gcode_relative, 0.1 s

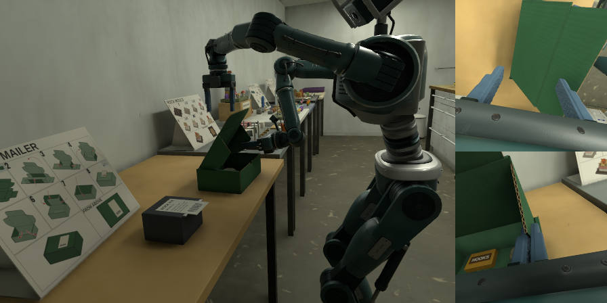R 497 -47 116, 98 -6 -17, -6 -100 -2, 2. L 550 61 277, 0 1 -100, -100 3 0, 80. Base. Camera 142 1129 393, 33 -91 -24, -94 -33 -6

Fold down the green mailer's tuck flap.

T1 G91 G1 X0.0 Y0.0 Z0.0 A0.0 B0.0 C0.0 S0.0
